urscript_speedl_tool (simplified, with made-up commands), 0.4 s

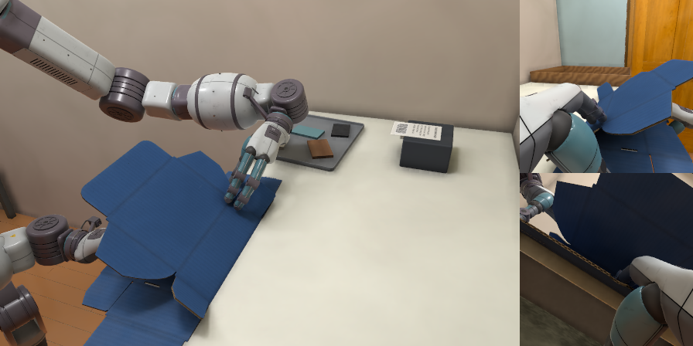R -225 617 635, 77 59 -25, 56 -80 -19, 119, tips 21 -14 152, 30 134 152, 5 136 153. L -82 527 784, -57 77 -29, -8 30 95, 118, tips 21 12 152, 29 -121 156, 6 -131 155. Base. Camera 1370, -3 53 85, 100 5 0

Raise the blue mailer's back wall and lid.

right: speedl(in_tool([-0.002, -0.002, 0.000, 0.00, 0.00, 0.00]), a=5)
right: rq_move(11)
right: set_thumb([0.000, 0.000, 0.000])
right: set_index([0.000, -0.011, 0.003])
right: set_middle([0.001, -0.011, 0.002])
left: speedl(in_tool([0.015, -0.002, -0.020, -0.08, 0.04, -0.13]), a=5)
left: rq_move(31)
left: set_thumb([0.002, 0.002, -0.002])
left: set_index([0.003, -0.004, -0.001])
left: set_middle([0.000, 0.000, 0.000])
set_base([0.000, 0.000, 0.000])
